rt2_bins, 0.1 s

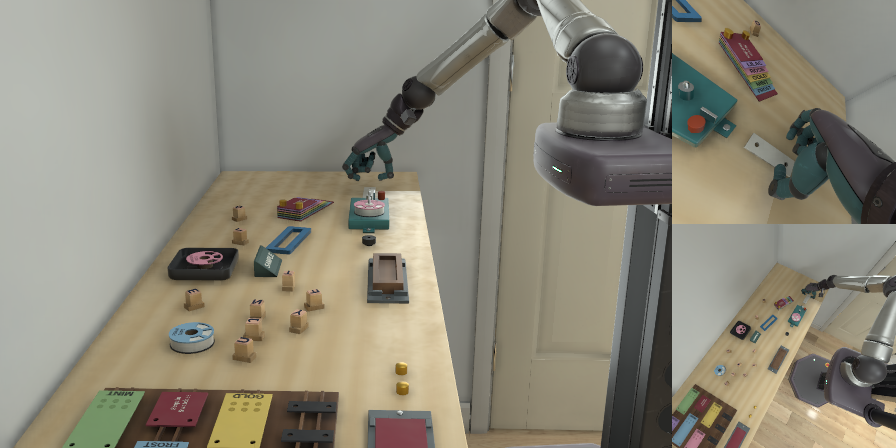R 401 -485 29, 0 0 -100, 100 -9 0, 25, tips 16 19 106, 16 74 107, 6 43 74, -10 40 66, -21 39 59. Base. Camera 580 1262 516, -5 -95 -32, -100 6 -1

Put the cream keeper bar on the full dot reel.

0 128 128 128 128 128 128 189 128 128 128 128 128 128 128 128 128 128 128 128 128 128 128 128 128 128
